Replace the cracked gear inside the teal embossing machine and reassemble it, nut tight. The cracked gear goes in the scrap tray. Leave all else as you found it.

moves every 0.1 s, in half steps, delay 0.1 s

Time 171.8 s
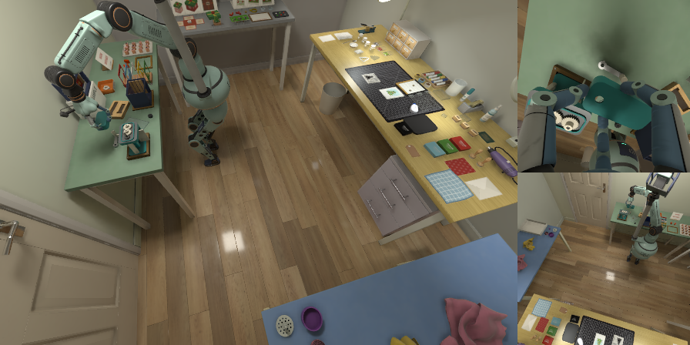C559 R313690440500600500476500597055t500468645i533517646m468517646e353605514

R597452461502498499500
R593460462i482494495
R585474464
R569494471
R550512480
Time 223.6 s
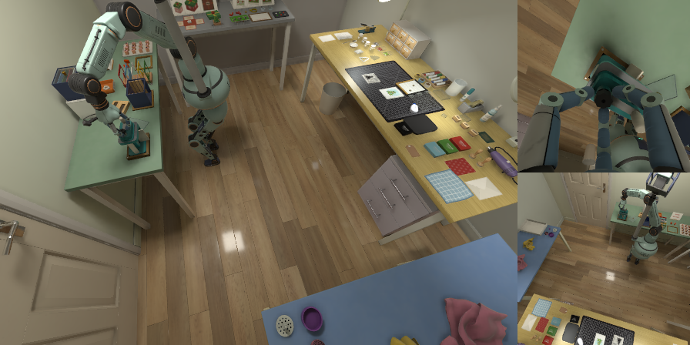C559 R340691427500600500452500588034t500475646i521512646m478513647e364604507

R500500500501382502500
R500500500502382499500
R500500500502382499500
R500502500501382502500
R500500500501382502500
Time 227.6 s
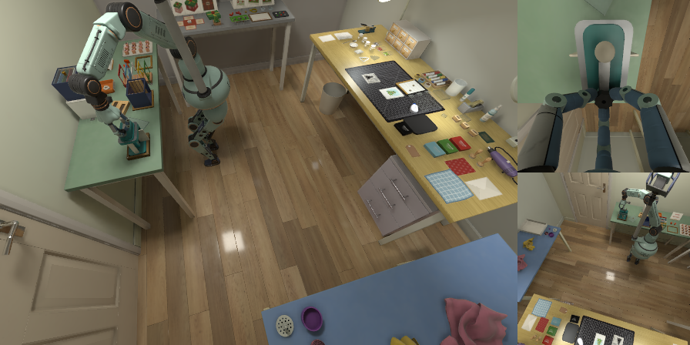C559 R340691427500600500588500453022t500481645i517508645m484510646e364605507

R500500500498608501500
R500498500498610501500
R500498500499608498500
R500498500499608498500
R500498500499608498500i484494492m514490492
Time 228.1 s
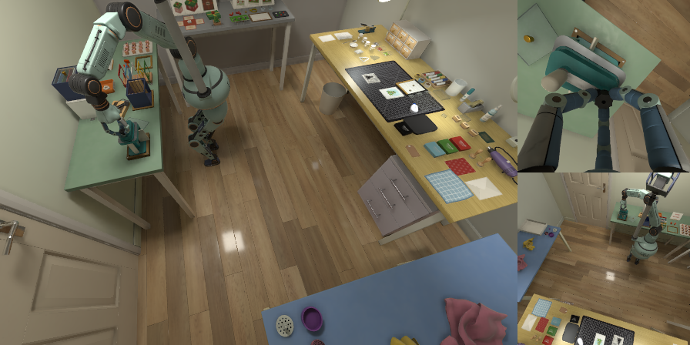C559 R340691427500600500506500400022t500481645i517508645m484510646e364605507

R500498500500608500500
R500498500498608501500
R500498500498604501500
R498498501499584498500
R498498501499560498500
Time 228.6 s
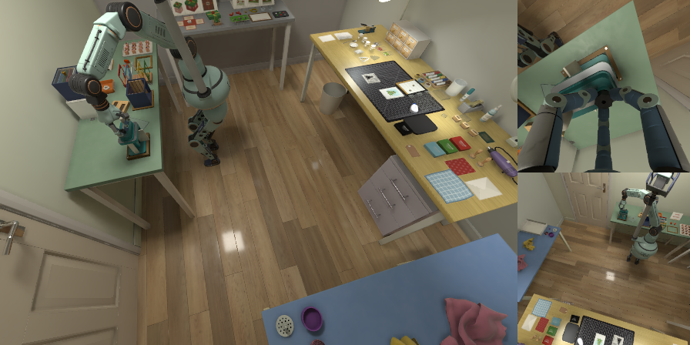C559 R340691427500600500420500440022t500481645i516509645m484509646e364605507

R500498500500532500500t500509496i487496494m512491493
Rt500510495i486495493m513491492
Rt500507497i490497496m509493495
hold
hold
hold
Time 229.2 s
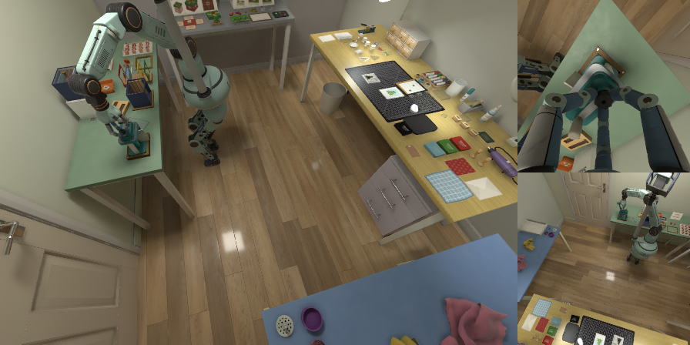C559 R340691427500600500409500458022t500480645i516509645m483509646e364605507

R498498501
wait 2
R498498501498510501500t500509496i488495494m512492494
R498498501498522501500t500511495i486494492m514491492
R498498501500538500500i485493492m515491492
R498498501500552500500
R498496501500570500500
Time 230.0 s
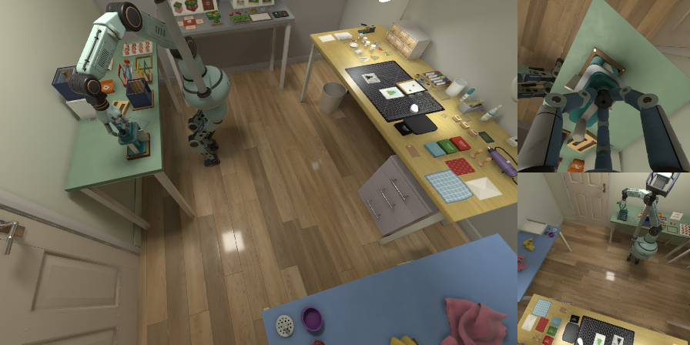C559 R340691427500600500403500478022t500480645i516509645m484508646e364605507

R500496500500582500500
R500498500500574500500
R499498502498556501500
R499496502498532501500t500509496i488495495m512493494
R500496500500510500500t500508497i490496496m510494495
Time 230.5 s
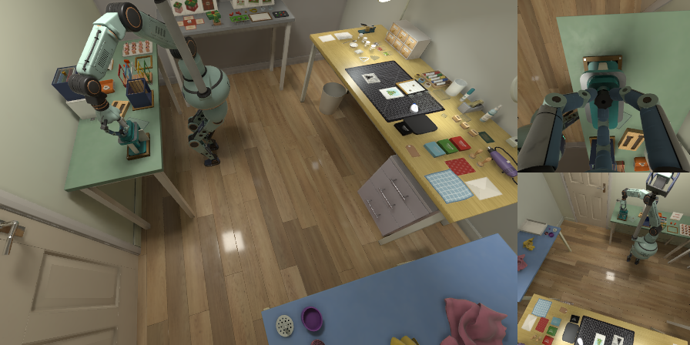C559 R340691427500600500407500538022t500480645i516508645m484508646e364604507

Rt500510496i488495494m512493494
Rt500508497i489496495m510493495
R498498501500502500500i490497495m509494495
R498498501500510500500
R500498500500520500500m510494495
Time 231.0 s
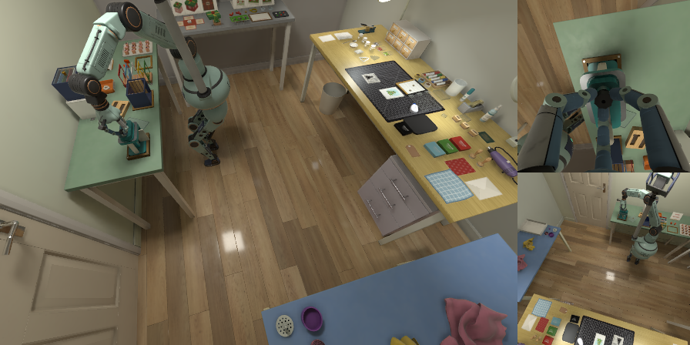C559 R340691427500600500409500541022t500480646i516509646m483509646e364605507

R500498500500536500500t500509496i489495495m512493494
R500498500500550500500t500508497i491496496m510494495
R500498500500568500500
R500498500498582501500
R500498500498574501500
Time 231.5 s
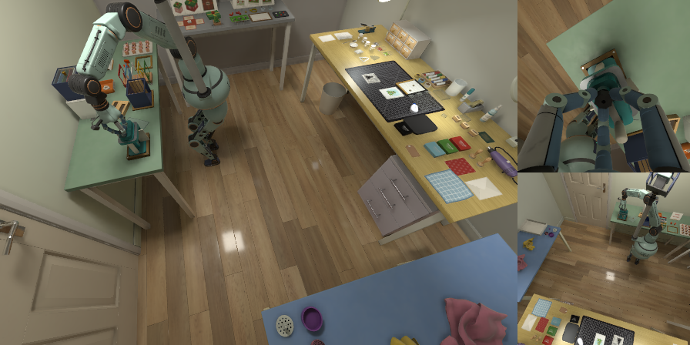C559 R340691426500600500438500578022t500480646i516509646m483509646e364605507

R500498500499556498500
R500498500499530498500
R500498500500510500500
hold
hold
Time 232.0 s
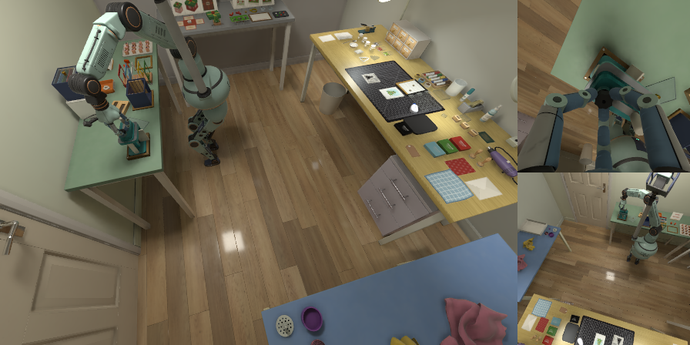C559 R340691426500600500468500595022t500481646i516509646m483510646e364605507

R500498500500532500500t500509495i487495493m512491493
R500498500500562500500t500511495i486494493m514490492
R500498500500556500500t500507497i490496495m509493495
R500498500500536500500
R500498500500516500500m509492495
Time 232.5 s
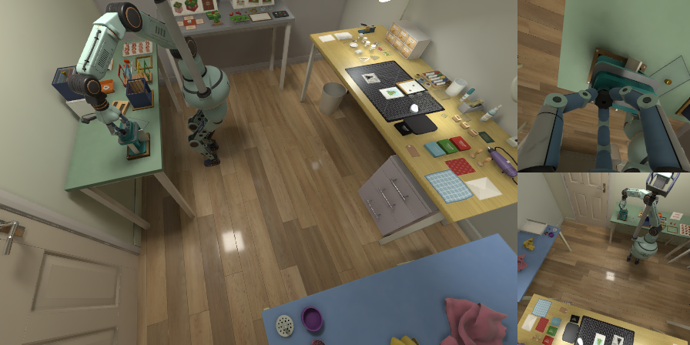C559 R340691426500600500503500600022t500481645i516509646m483510646e364605507

hold
Rt500508496i488496494m511491494
Rt500510495i486495493m513490492
Rt500508496i489496494m510492494
R500496500500498500500t500502499i496498498m504497498
R501496502500494500500t500499500i501500500m499501500
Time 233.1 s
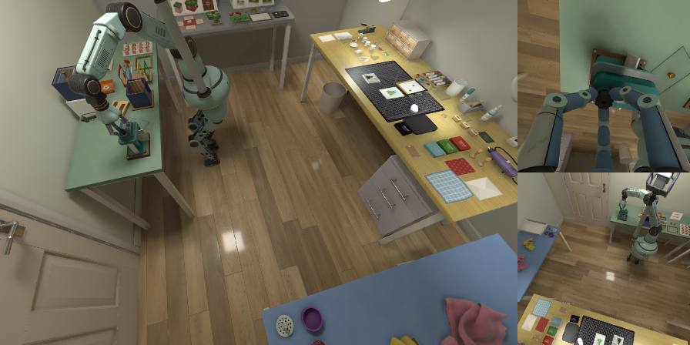C559 R340691426500600500506500600023t500481645i517509646m483510646e364605507

R499496502500488500500t500497500i503501500m497502500
R498496501500482500500t500496500i504502500m496502500
R500498500500468500500i503502500
R500502500500448500500i503502500m497501500
R500502500500424500500m498501500
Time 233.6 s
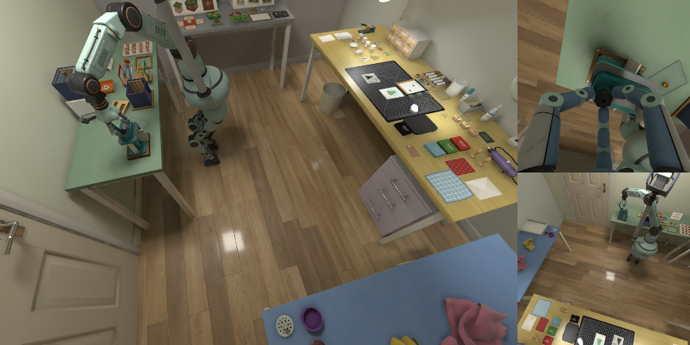C559 R340691427500600500479500598032t500476646i521511646m479512646e364605507

R501500502500406500500t500499501i502502501
R501500502501398502500t500498501
R500500500501394502500
R499500498500394500500
R500500500502394499500
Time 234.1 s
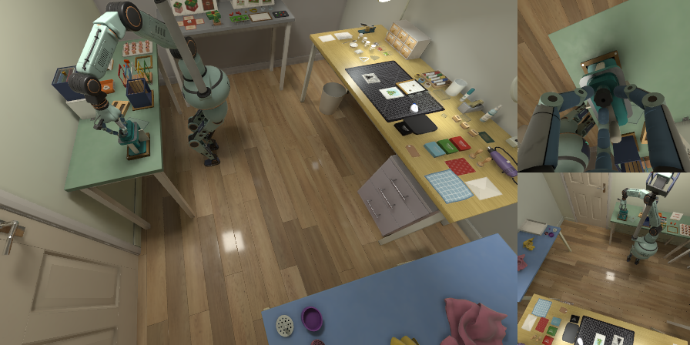C559 R340691427500600500408500539036t500474646i523513647m478513646e364604507

R500500500502392501500
R500500500500394500500
R500500500500394500500
R500500500501396502500
R500500500501394502500
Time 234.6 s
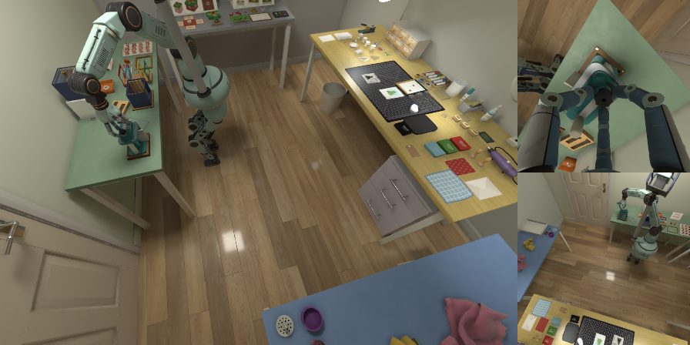C559 R340691427500600500418500443036t500474646i523513647m478513646e364604507

R500500500502394499500
R500500500502394499500
R500500500500398500500
R500500500500418500500
R500500500501442502500
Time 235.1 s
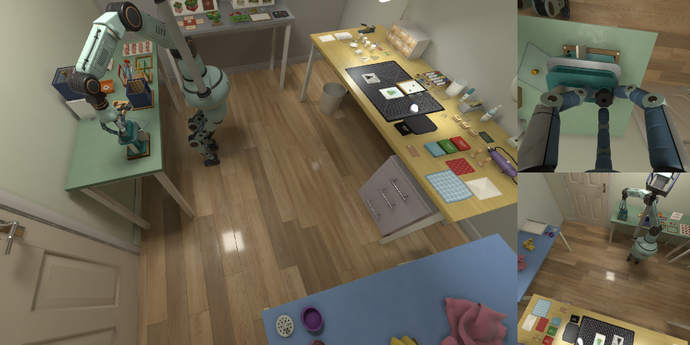C559 R340691427500600500497500400036t500474646i523513647m478513646e364605507

R500500500501468502500
hold
hold
R500500500500504500500t500505500i495498500m504498500
R500500500500508500500
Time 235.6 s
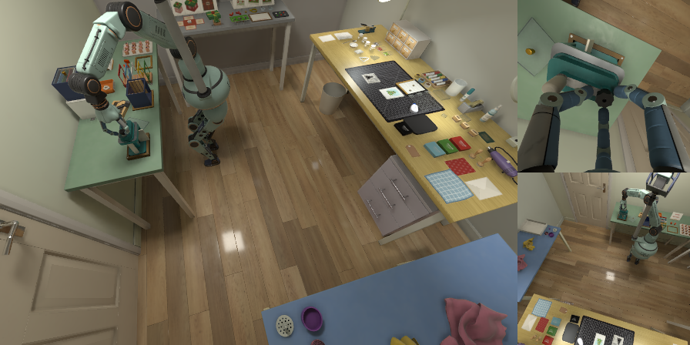C559 R340691427500600500510500400034t500475647i522513647m478512646e364604507

R500500500500512500500t500505500i495497500m504498500
R500500500500518500500t500504500i496497500m504498500
R500500500499532498500t500503499i496497498m504498499
R500500500499548498500t500507497i490495495m508495496
R500502500500558500500t500508496i489495494m509494495
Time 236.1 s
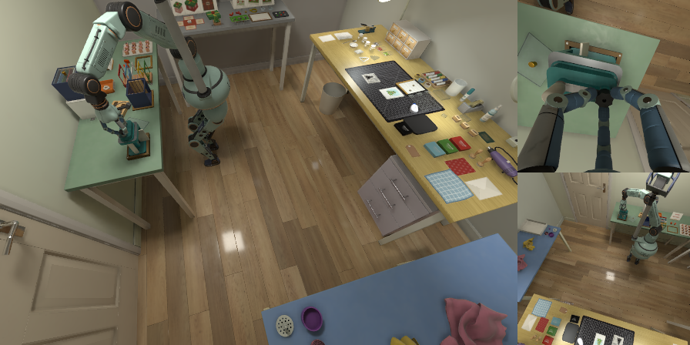C559 R340691427500600500484500401023t500481646i518509647m484510646e364605507

R500502500500560500500t500509496i487495494m510493495
R500500500500560500500m509493495
R498500499500560500500i486496494
R498500499500556500500m509492495
R498500501498550501500t500509496i484497493m510491494
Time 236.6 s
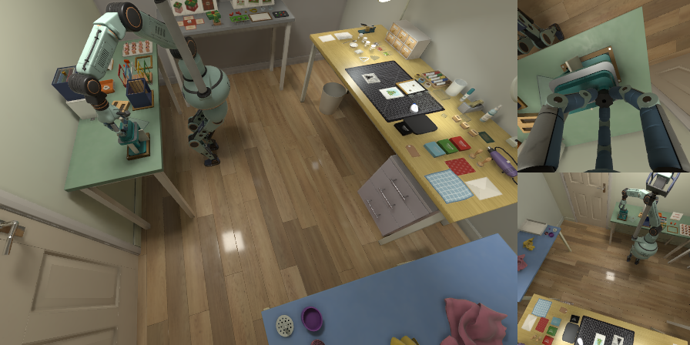C559 R340691427500600501434500425022t500481646i518507646m485510645e364605507

R498500501498530501500t500511495i482496492m511490493
R498500501500510500500t500512494i481496491m512489492
hold
hold
R498498501500540500500i480497491m512488493
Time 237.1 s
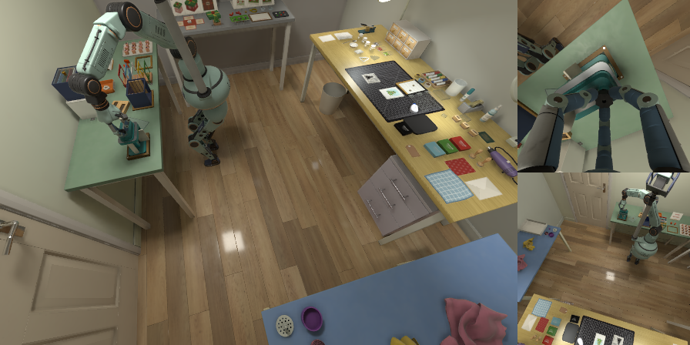C559 R340691427500600500424500434021t500482645i518507646m485510645e364605507

R498498501500576500500
R498500501498568501500
R498500501498544501500
R498498501500522500500i480498491m511487492
hold
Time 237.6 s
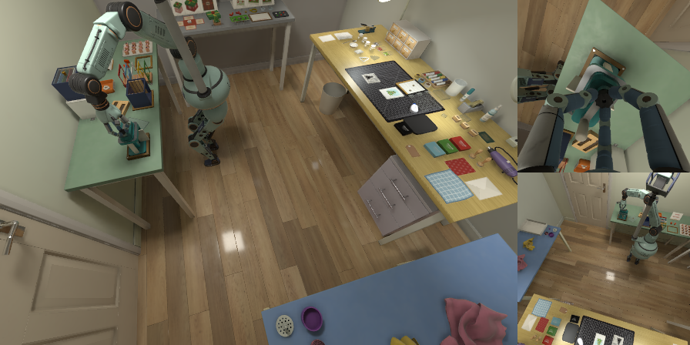C559 R340691427500600500403500477021t500482645i518506646m485511645e364605507

Ri479500491m511486492
hold
R498500501500506500500i478501491m510485492
R498500501499536498500
R498498501499562498500
R498500501500556500500
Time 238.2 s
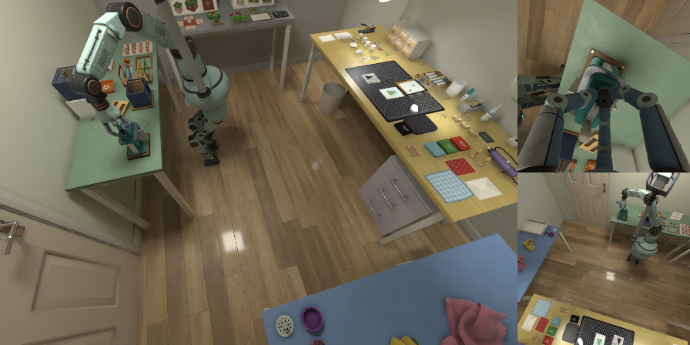C559 R340691427500600500400500495021t500482645i517507646m485511645e364605507

R498500501500538500500i478502491m510484492
R499498502500520500500
hold
Rt501511495i478504491m510482491
hold
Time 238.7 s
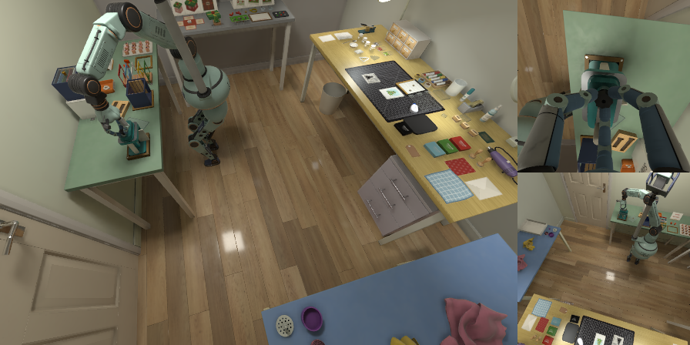C559 R340691426500600500402500518021t500482645i517506646m485511645e364605507

R499500502498508501500
R499500502498540501500
R499498502500568500500t501511495m509481491
R499500502500562500500
R501500502500542500500
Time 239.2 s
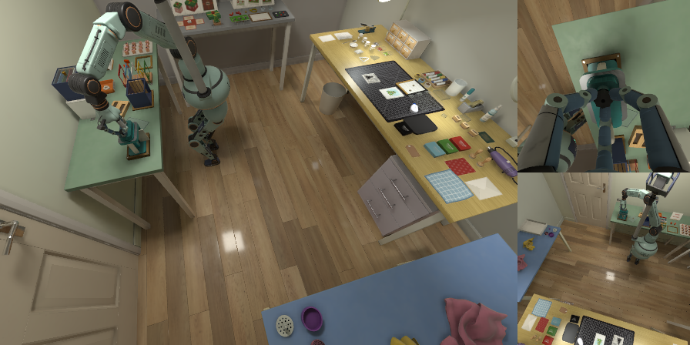C559 R340691427500600500415500552021t500480646i513513645m487511645e364604507

R500500500500522500500t501513494i485495492m506481492
hold
hold
Rt501514494i485495493m505482493
hold
R501500498t501514494i486494493
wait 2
R501502498500498500500t501511496i490495495m507489495
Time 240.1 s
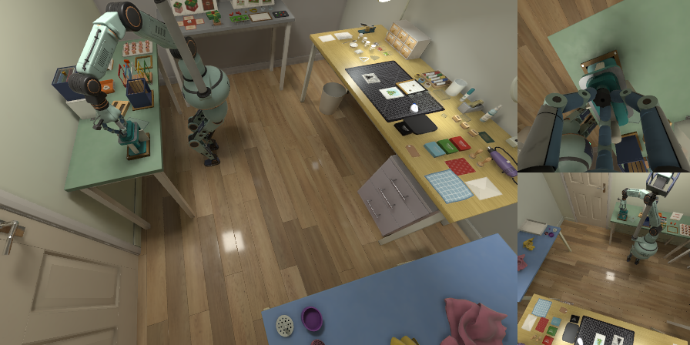C559 R340691427500600500419500559021t500480646i513511645m487511645e364605507

R501502498500496500500t500504499i496498499m501495499
R501500498500494500500t500499500i501501500m499500500
R499502498500492500500t500497500i503502500m497501500
R500502500t500495500i504502500m495501500
R500500500t500491500i509503501m490503501
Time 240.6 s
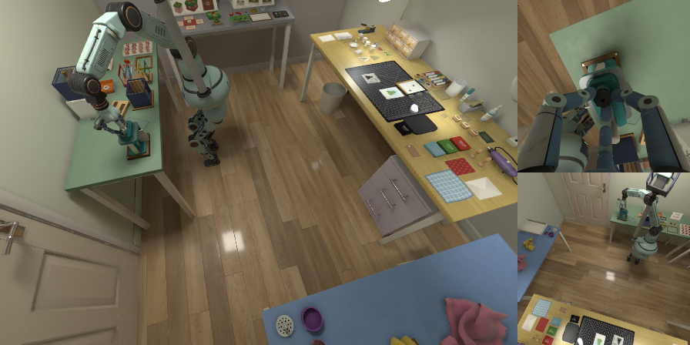C559 R340691427500600500416500554026t500477646i515513646m485513645e364605507

R500490500t500494500i508502501m490502501
R500478500t500497500i506501501
R500458500i503500500
R501444502i502500500
R501438502
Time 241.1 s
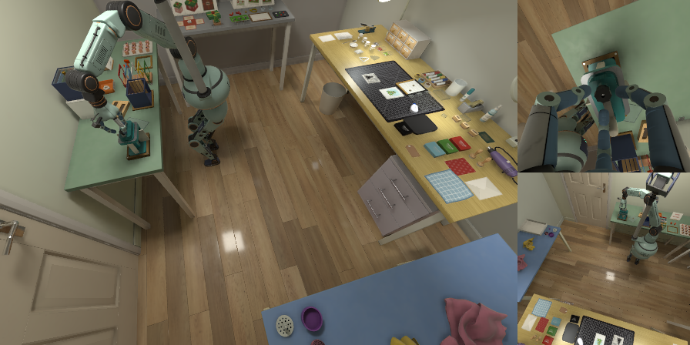C559 R340684427500600500416500554042t500470647i524515647m475515646e365603509

R500436500
R500438500
R502446499
R502464499
R500478500
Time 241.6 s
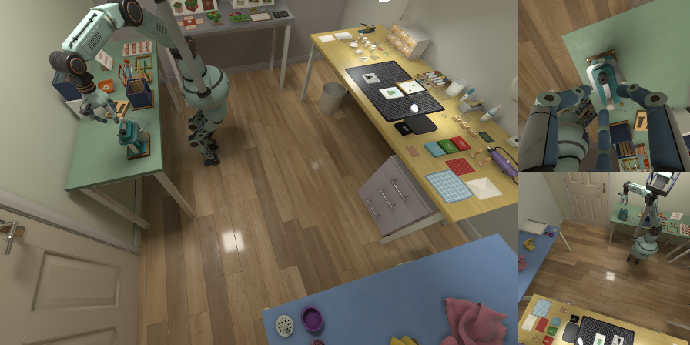C559 R340668427500600499416500554043t500470647i525515647m474515646e366601510

R500490500
R500496500
hold
hold
hold
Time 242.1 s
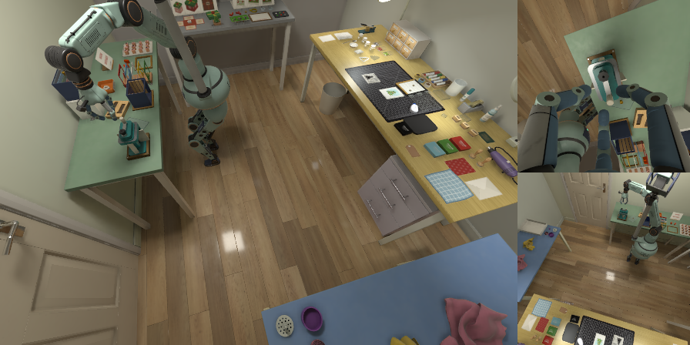C559 R340666427500600500416500554043t500470647i525515647m474515646e366601510

hold
hold
hold
hold
hold
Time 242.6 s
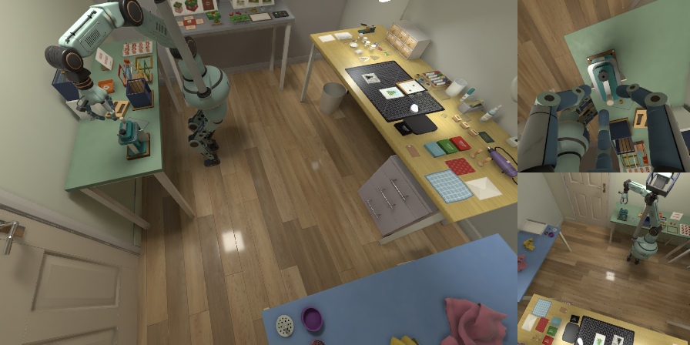C559 R340666427500600500416500554043t500470647i525515647m474515646e366601510

done
